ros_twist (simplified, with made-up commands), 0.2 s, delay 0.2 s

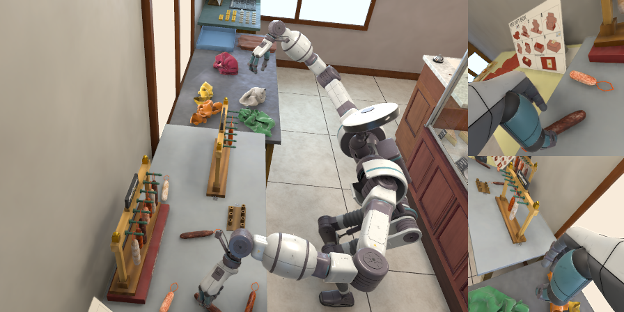R 655 -604 344, 1 0 -100, 77 64 0, 37, tips 22 29 153, 30 87 155, 6 86 154. L 785 722 76, 0 -1 -100, -58 -82 0, 29, tips 21 -24 153, 22 -92 155, 8 -55 93. Base. Camera 758 1468 1332, 0 -78 -62, -100 -6 8

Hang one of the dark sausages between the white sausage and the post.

right_twist: {linear: {x: 0.000, y: 0.000, z: 0.000}, angular: {x: 0.00, y: 0.00, z: 0.00}}
right_gripper: {position: 0.037}
right_thumb: {thumb_x: 0.000, thumb_y: 0.000, thumb_z: 0.000}
right_index: {index_x: 0.000, index_y: 0.000, index_z: 0.000}
right_middle: {middle_x: 0.000, middle_y: 0.000, middle_z: 0.000}
left_twist: {linear: {x: 0.000, y: 0.000, z: -0.058}, angular: {x: 0.00, y: 0.00, z: 0.00}}
left_gripper: {position: 0.029}
left_thumb: {thumb_x: 0.000, thumb_y: 0.000, thumb_z: 0.000}
left_index: {index_x: 0.000, index_y: 0.000, index_z: 0.000}
left_middle: {middle_x: 0.000, middle_y: 0.000, middle_z: 0.000}
cmd_vel: {linear: {x: 0.000, y: 0.000}, angular: {z: 0.00}}
